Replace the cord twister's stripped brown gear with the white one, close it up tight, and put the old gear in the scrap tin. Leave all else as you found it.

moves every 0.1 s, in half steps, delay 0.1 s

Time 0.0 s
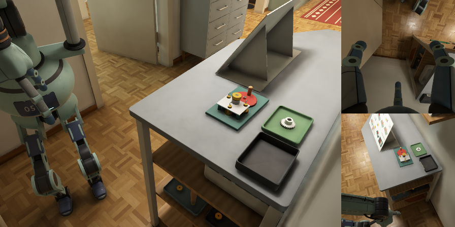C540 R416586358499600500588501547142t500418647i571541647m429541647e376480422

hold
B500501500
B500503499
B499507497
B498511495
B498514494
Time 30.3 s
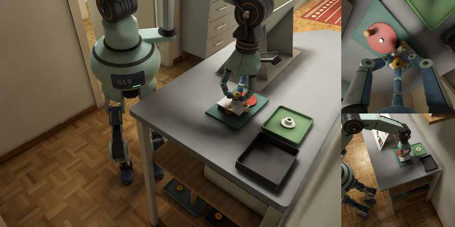C540 R549610400500600501462501408022t500481646i516509646m483509646e491501445

R498498499500380500500
R498498499498380499500t500513494m516493492
R498498499498380499500
R498498499500378500500
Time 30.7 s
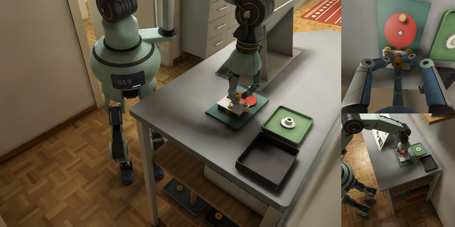C540 R549610400500600500549501413022t500481646i516508646m484510646e491501445

R499498497500382500500
R499498497500380500500
R499498497498380499500i483492491m514491492
R499498497498380499500
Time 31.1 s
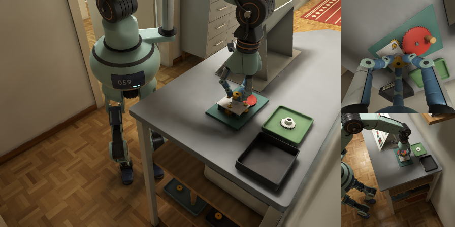C540 R549610400499600500599501484022t500481646i517508646m484510646e492501445

R499498497500380500500
R499498497500382500500
R499498497498382499500
R501498498498380499500
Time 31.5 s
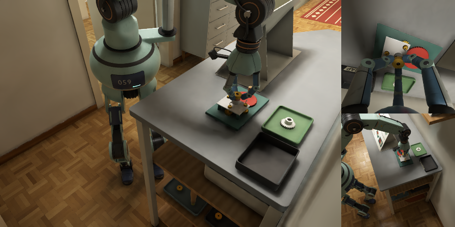C540 R549610400499600500575501567022t500482646i516509646m484510646e491501446

R501498498498378499500
R501498498498382499500
R501498498498380499500
R501498498498380499500
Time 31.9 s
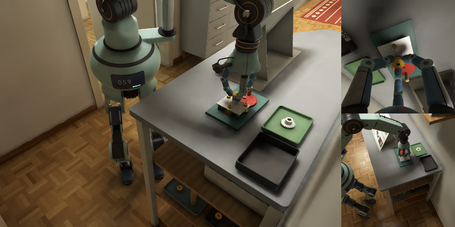C540 R549610400500600499493501600022t500482646i516510646m483510646e491501446

R501498498500390500500
R500498500500432500500
R500498500500474500500
hold
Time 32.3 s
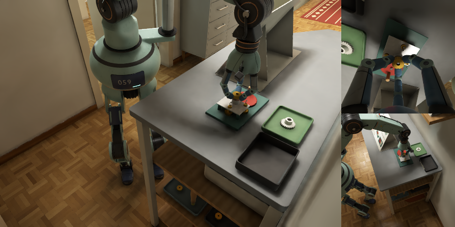C540 R549610400500600500435500576022t500482646i516510646m483510646e491501446

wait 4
R500496500
hold
hold
Rt500509496i488492493m512493494
R500496500498508499500t500503499i496497498m504498498
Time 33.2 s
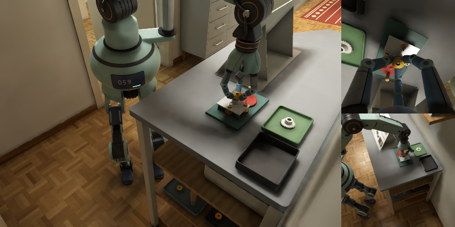C540 R549610400500600500435500576022t500482646i516510646m483510646e491501446

R500496500500548500500t500499500i501501500m499500500
R500498500500590500500t500497500i503502500m497501500
R500498500500610500500t500496500m497501500
R500500500502614501500t500497500
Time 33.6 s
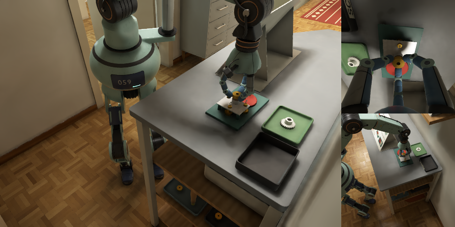C540 R549610400500600499474501596027t500479646i519511647m480512647e491500446

R500500500502614501500i502501500
R500502500502612501500i502501500
R500500500500614500500
R500500500500612500500t500499500
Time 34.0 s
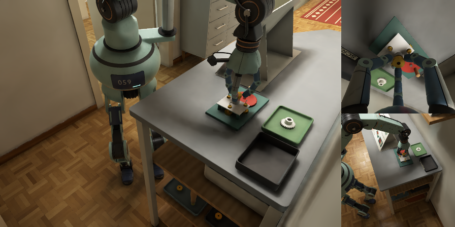C540 R549609400499600500556501583031t500477646i520512647m479512647e491501446

R500500500502614501500
R500500500502614501500
R500500500500614500500
R500500500500612500500
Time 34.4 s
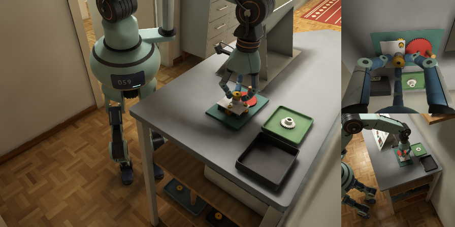C540 R549609400499600500599501513032t500476646i521512647m479512647e491501446

R500500500502614501500
R500502500502616501500
R500502500500614500500
R500500500500612500500
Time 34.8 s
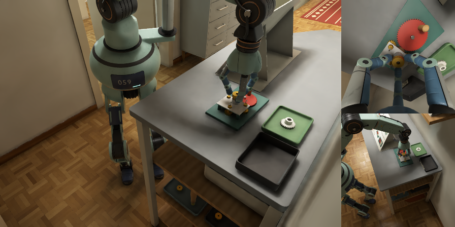C540 R549610400499600501575501434032t500476646i521512647m479512647e491501445

R500498500500614500500
R500500500500606500500
R500500500500564500500
R500500500500522500500
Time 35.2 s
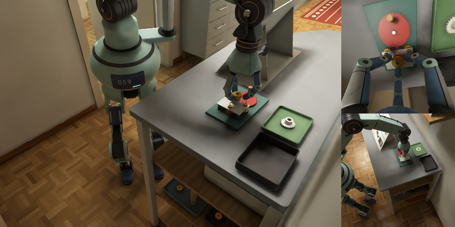C540 R549610400500600500506500400032t500476646i521512647m479512647e491501446

hold
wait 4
R500502500
hold
hold
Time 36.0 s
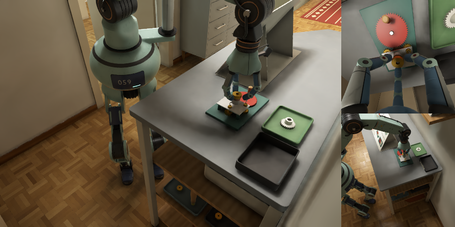C540 R549610400500600500503500400032t500476646i521512647m479512647e491501446

hold
Rt500504500i496498500m504497500
hold
Rt500504500i496497500m504497500
Rt500499500i496497500m505498500
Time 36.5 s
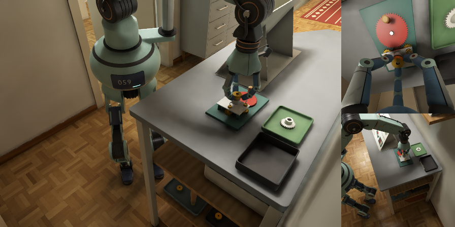C540 R549610400500600500503500400026t500479647i518511647m482510647e491501446

Rt500501500i499499500m501500500
R500500500500492500500t500506498i494496497m507496497
R500500500500452500500t500511495i488493493m512493493
R500500500500410500500t500514493i484491490m517490490
R500498500500392500500t500513494i485491491m516491491
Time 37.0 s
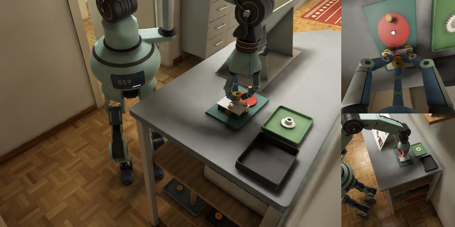C540 R549610400500600500518500402023t500480646i516510646m484509647e491501446

R500498500500388500500
R498498499500386500500
R498498499500388500500i486490492
R498498499500386500500
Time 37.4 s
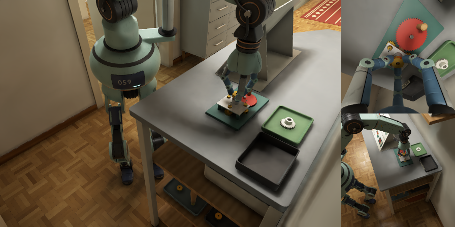C540 R549610400499600500584501446022t500481646i516510646m484509646e491501445

R498496499498386499500
R498496499498388499500
R498498499500386500500
R498496499500386500500
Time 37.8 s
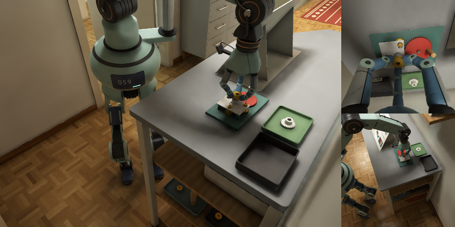C540 R549610400499600500596501528022t500481646i516510646m484509646e491501446

R498496499500386500500
R498498499498386499500
R498500499498384499500
R498498499500386500500
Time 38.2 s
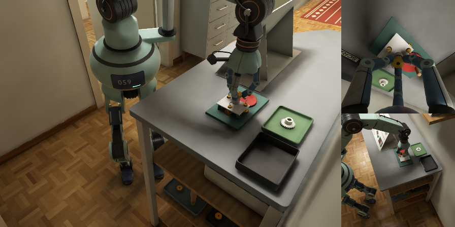C540 R549609400500600499542501591022t500481646i516510646m484509646e491501446

R498498499500390500500
R498500499498390499500
R498500499498396499500
R498498499500436500500
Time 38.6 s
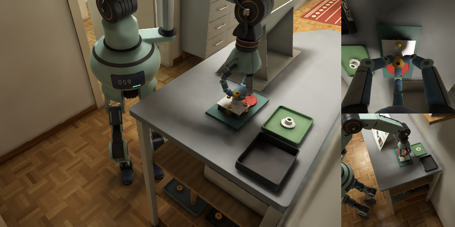C540 R549609400500600499459501591022t500481646i516510646m484509646e491500446

R499498497500476500500
hold
hold
R500488500
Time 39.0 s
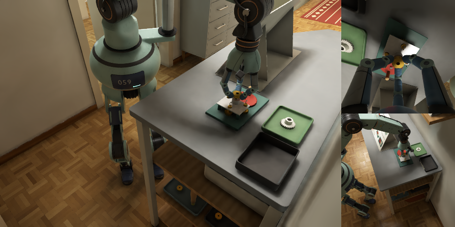C540 R549609400500600500434501575022t500481646i516510646m484509646e491500446

R497476501500508500500
R492464505500542500500
R484460514500580500500
R472466530500598500500
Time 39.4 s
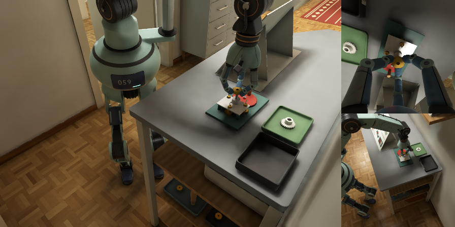C540 R548605400501600499445501583022t500481646i516510646m484509646e489498447

R460478541502600501500
R452490546502602501500
R451500545502600501500
R451512545502602501500
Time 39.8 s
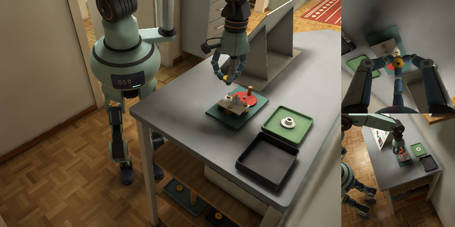C540 R541599408500600499516501599022t500481646i516510646m484509646e481491454

R456524541502602501500
R465542533502604501500
R476554523502600501500
R487562513502602501500
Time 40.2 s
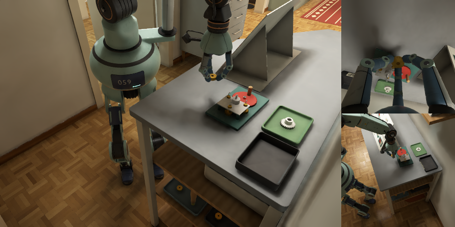C540 R530606418500600499585501552022t500481646i516510646m484509646e477488457

R494564506502598501500
R499564502502586501500
R500556500500564500500
R500542500500538500500t500511495i484490491
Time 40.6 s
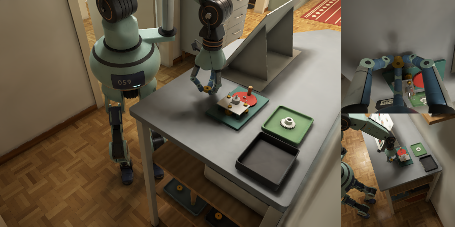C540 R529618419499600500600501493022t500481646i516510646m484509646e482491453

R500524500
hold
hold
R498502499t500508497i488493494m512493494
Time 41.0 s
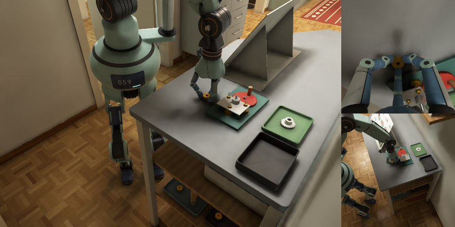C540 R529624419499600500597501477022t500481646i516510646m484509646e484494450

Rt500503499i496497498m504497498
Rt500499500i501500500m499500500
R500500500t500497500i503502500m497502500
R499488502500498500500t500496500i504502500m496502500
R500468500
R500438500m497502500
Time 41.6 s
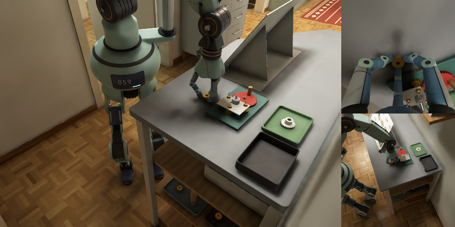C540 R529624419499600500597501477028t500477646i519511646m482511646e484494450

R504416498t500499500i502501500m497502500
R515416488t500499500
R529430473t500499500
R550454454
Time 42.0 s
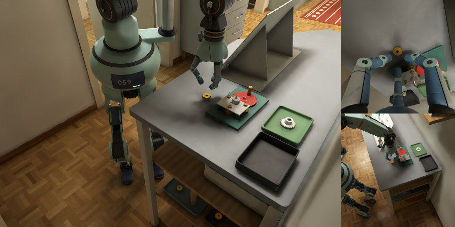C540 R530608418500600500597500478034t500475646i522512646m478513646e477488456

R568476437t500499500
R572498432
R564512439
R542520460
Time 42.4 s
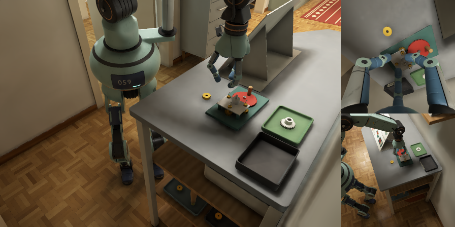C540 R543601405499600501597501477035t500474646i522513646m478513646e485494451

R519522481
R506514494
hold
hold
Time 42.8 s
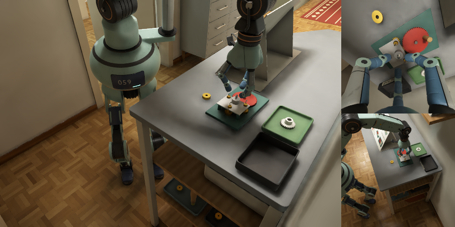C540 R549605400499600500597501477036t500474646i522513646m478513646e490500447

hold
hold
R500510500
R500522500500502500500
R500536500
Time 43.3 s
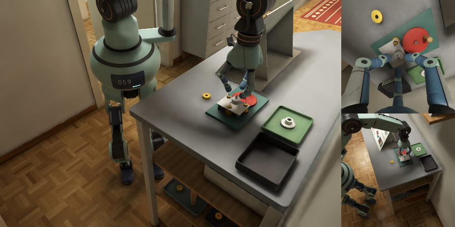C540 R549606400499600500597501478036t500474646i522513646m478513646e490500446

R500540500
R500534500
R500520500
R500508500
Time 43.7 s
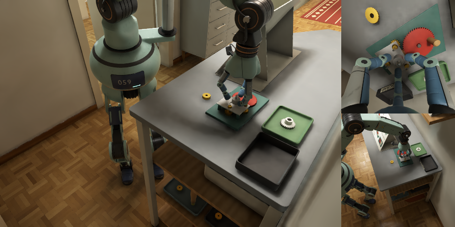C540 R549614400499600500597501477036t500474646i522513646m478513646e492503444

hold
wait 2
Rt500504500i496498500m503498500
hold
Rt500504500m503498500
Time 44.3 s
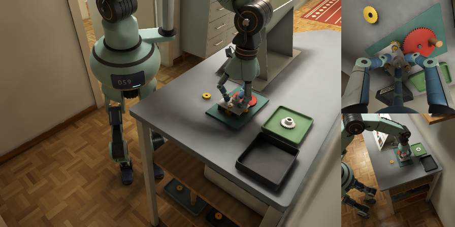C540 R549615400499600500597501477034t500475646i522512646m478513646e493503444

Rt500504500i496498500m504498500
Rt500504500i496498500
Rt500504500i496498500m504498500
Rt500504500i501500500m504498500
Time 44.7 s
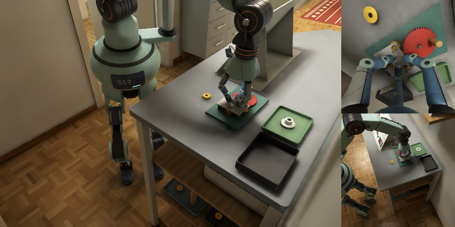C540 R549615400499600500597501477024t500480646i517510647m482510646e493503444

Rt500499500i501500500
Rt500502499i496498498m502499499
Rt500506497i490494495m506496496
Ri490495496
Rt500507497i490494496m507495496
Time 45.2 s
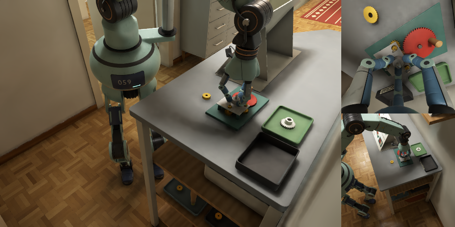C540 R549615400499600500597501477021t500482646i517509646m485509646e493503444

R500494500t500508497i489494495m509495496
R500484500t500509496i488493494m510494495
R500474500
R500466500
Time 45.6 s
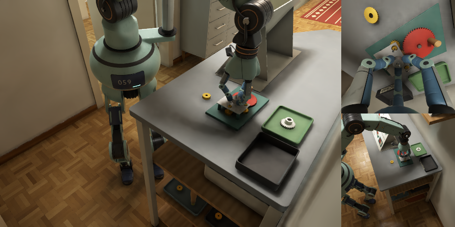C540 R549613400499600500597501477019t500483646i516509646m485509646e492502445

R498458499i488492494m511494495
R497452498t500510496i487491493m512493494
R486452484t500511495i485491492m514492493
R467460465t500512494i484491491m514492492
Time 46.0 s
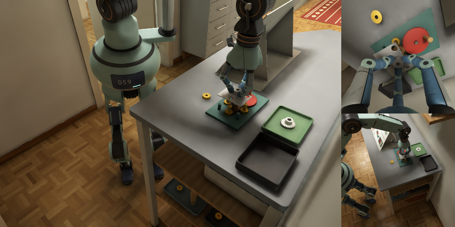C540 R549605400499600500597501477019t500483646i516509646m485509646e490499447

R448476444
R429492425t500510495i487492493m512493494
R429512422t500508497i489493495m509494495
R442532438t500509496i488492494m510494494
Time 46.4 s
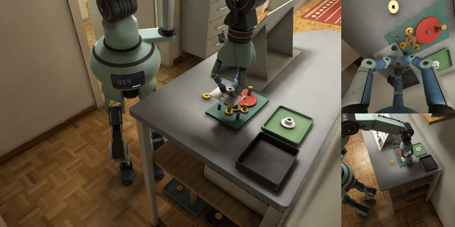C540 R538599388499600500597501477019t500483646i515509646m485509646e484498444

R460556458t500508496i489493494m510494495
R479576477t500510495i488492493m511494494
R492584490t500511495i486491492m513493493
R499576497t500512494i485491491m514492492
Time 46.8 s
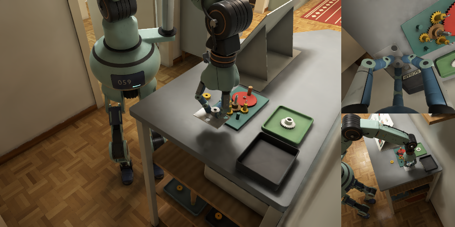C540 R529610378499600501597501477019t500483646i515509646m485508646e483503437

R500556500
R500534500
R500516500t500510496i487492494m512493494
Rt500508496i490493495m509494495
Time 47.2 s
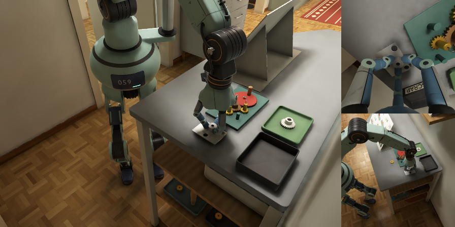C540 R529623378499600501597501477019t500483646i515509646m485508646e486508433

hold
hold
R500500500t500505499i494497498m505497498
Rt500501500i499500500m501500500
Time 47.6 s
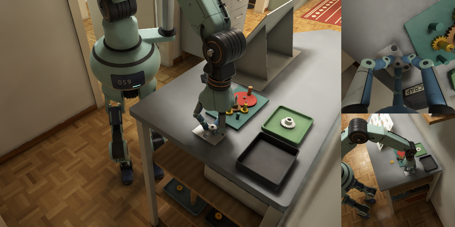C540 R529624378499600500597501477019t500482646i516509646m485508646e486509433

R500500500500498500500t500498500i502501500m498501500
R500498500t500496500i503502500m497502500
R500486500t500496499i504502499m497502499
R500468500t500497500i503502500
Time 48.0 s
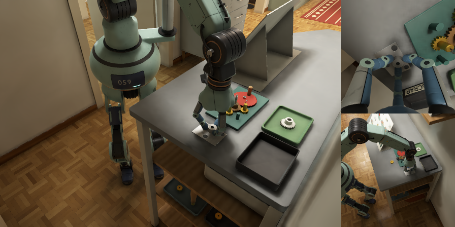C540 R529623378499600500597501478025t500479646i518510647m483510646e486509433

R501440503t500498500m498502500
R504416505i502501500m498501501
R517418518t500499500m498501501
R533434535
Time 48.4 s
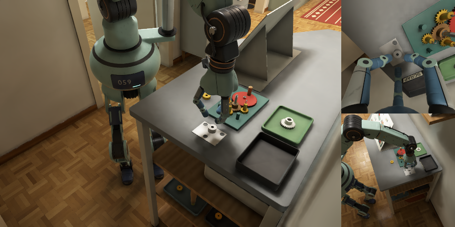C540 R529609379499600500597501477031t500477646i521512646m480511646e483503437

R554458557
R569478574
R572498576
R564512567
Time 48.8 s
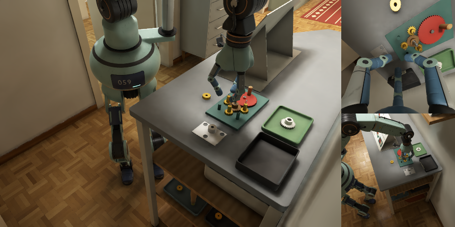C540 R542601392499600500597501477032t500476646i521512646m479512646e485498444

R542520543
R518520521
R503514507
hold
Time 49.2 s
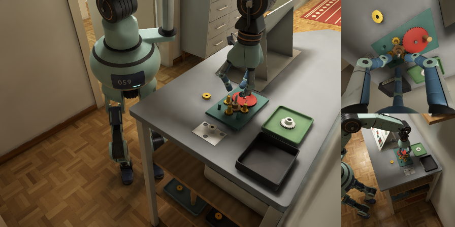C540 R549605400499600500597501477032t500476646i521512646m479512646e490499447

hold
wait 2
R503514499
R503532499500502500500
R501552498
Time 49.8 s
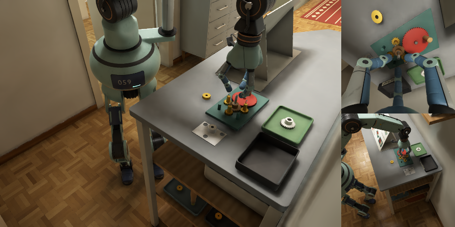C540 R549606400499600500597501477032t500476646i521512646m479512646e490500446

R500560500
R500548500
R500528500
R500512500
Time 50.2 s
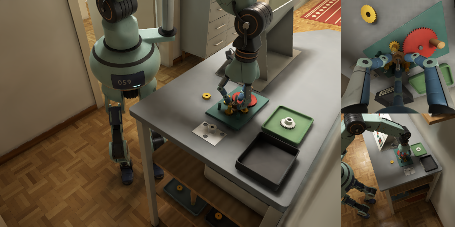C540 R549617400499600500597501477032t500476646i521512646m479512646e494504443

hold
hold
hold
Rt500504500i496498500m504498500
hold
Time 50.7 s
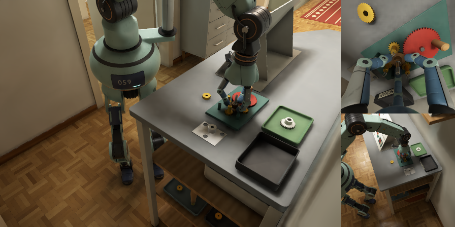C540 R549619400499600500597501477032t500476646i521512646m479512646e494505443

Rt500504500m504498500
Rt500504500i496498500m504498500
Rt500504500i496498500m504498500
Rt500504500i496498500m504498500
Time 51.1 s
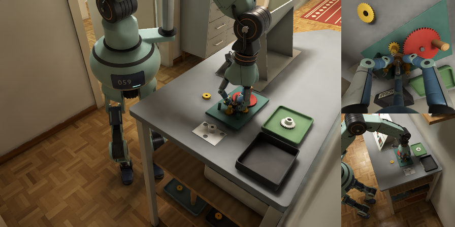C540 R549619400499600500597501477021t500482646i517510646m484509646e494505443

Rt500499500i496498500m504497500
Ri501500500m504497500
Rt500505498i495497497m505497497
Rt500511496i489494494m510495494
Ri488493494m511494493
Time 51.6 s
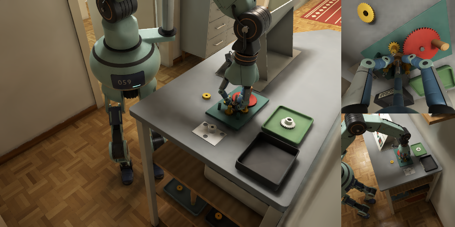C540 R549619400499600500597501477018t500482646i515509647m487507647e494505443

Rm510493494
R500496500
R500486500
R499470502
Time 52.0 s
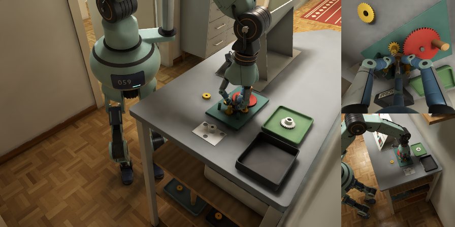C540 R549619400499600500597501477015t500484646i514508646m488508646e494505443

R499452502
R498438499
R499430497498500499500
R503438483497500498500
